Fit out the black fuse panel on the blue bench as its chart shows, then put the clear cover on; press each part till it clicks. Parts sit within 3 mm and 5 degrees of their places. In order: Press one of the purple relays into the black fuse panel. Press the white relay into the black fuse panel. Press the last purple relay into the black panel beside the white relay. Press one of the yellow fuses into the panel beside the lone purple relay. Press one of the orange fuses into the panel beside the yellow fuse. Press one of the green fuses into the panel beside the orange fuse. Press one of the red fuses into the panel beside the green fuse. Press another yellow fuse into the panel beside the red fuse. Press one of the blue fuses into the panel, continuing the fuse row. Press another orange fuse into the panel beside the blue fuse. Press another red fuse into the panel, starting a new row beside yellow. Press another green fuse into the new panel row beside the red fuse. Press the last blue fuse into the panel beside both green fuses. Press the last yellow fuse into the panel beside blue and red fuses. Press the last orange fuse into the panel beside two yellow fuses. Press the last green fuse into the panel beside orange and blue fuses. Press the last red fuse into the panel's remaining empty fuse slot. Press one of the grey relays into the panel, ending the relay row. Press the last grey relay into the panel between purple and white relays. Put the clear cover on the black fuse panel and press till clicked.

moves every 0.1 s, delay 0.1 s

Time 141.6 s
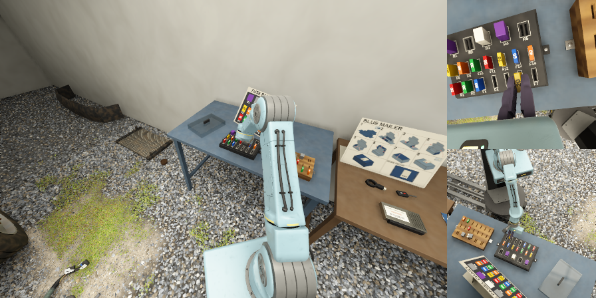C543 R538652430529582549586500449008e533553347 E488543

R470510517
R483515510
R492516505
R497513502
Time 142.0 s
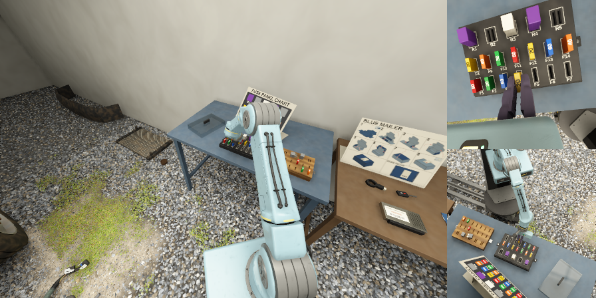C543 R525655438529582549586500449008e527561352 E488543

R500508501
R500503500499500500500
R500501500
hold
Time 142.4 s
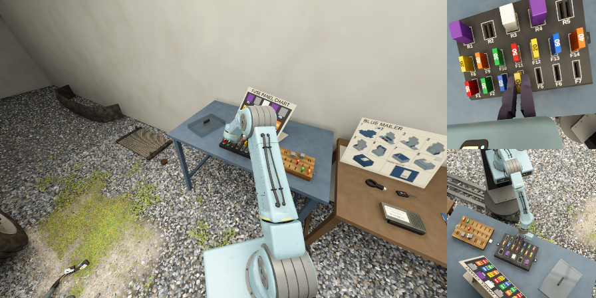C543 R524659438529582549586500449008e526563354 E488543

hold
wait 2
R501503499
R501506499
R500508500
